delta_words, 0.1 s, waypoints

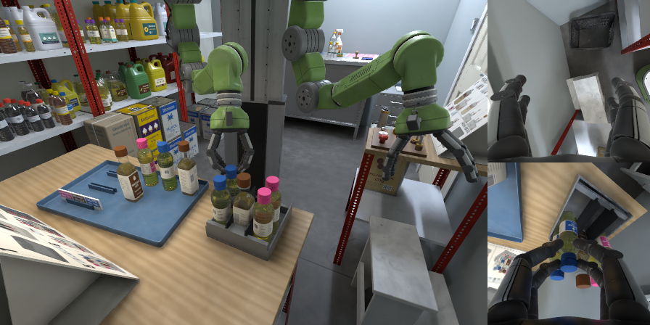R -33 322 503, 2 91 -42, 100 0 4, 13, tips 18 -15 146, 18 14 146, -18 19 145, -18 -20 145. L 399 299 444, 19 91 -38, -68 40 61, 126, tips 18 74 147, 18 -74 147, -18 -74 147, -18 74 147. Base. Camera 472, 0 52 86, 100 1 0

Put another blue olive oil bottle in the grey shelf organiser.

R right 0 tipaway 0 open 3t500496500i500504500m500498498r500502498 L right 0 B500500500
